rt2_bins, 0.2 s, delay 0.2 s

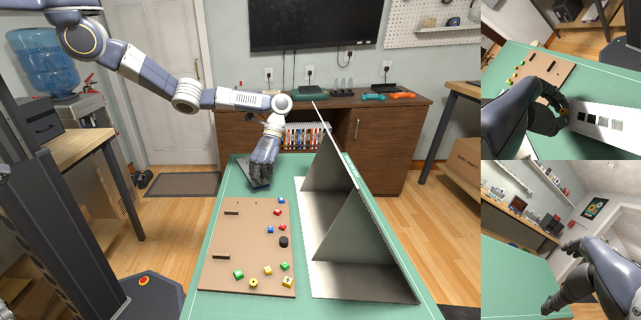R 485 -236 250, 64 -5 -77, 76 -5 64, 96, tips 15 -12 123, 21 106 124, 4 106 125, -13 107 122, -28 104 102. L 489 361 34, 0 0 -100, 14 99 0, 9, tips 15 -36 124, 24 -59 125, 6 -60 124, -10 -43 56, -22 -42 50. Base. Camera 734 -234 471, -40 77 -49, 90 43 -7

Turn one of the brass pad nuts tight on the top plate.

0 128 128 128 128 128 128 0 128 128 128 128 128 128 128 128 128 128 128 128 128 128 128 128 128 127 128 128 157 214 128 129 128 128 127 128 128 127 128 128 128 128 128 128 128 128 128 128
